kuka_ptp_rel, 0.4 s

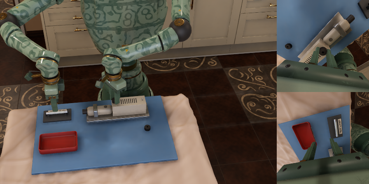R joints 69 60 -74 101 107 -103 -16, 460 -333 918, 0 -1 -100, -100 2 0, 46. L joints 81 -6 -101 75 105 -92 51, 412 -92 872, 0 0 -100, -87 -50 0, 23. Torso joints 355. Base. Camera 1635 -178 1949, -75 11 -65, 15 99 0

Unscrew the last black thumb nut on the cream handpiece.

R: PTP_REL {A1 0.00, A2 0.08, A3 0.00, A4 0.14, A5 -0.01, A6 0.00, A7 0.07}
L: PTP_REL {A1 3.45, A2 -0.59, A3 -4.22, A4 0.64, A5 2.29, A6 4.66, A7 50.45}
L: GRIP(18.0)
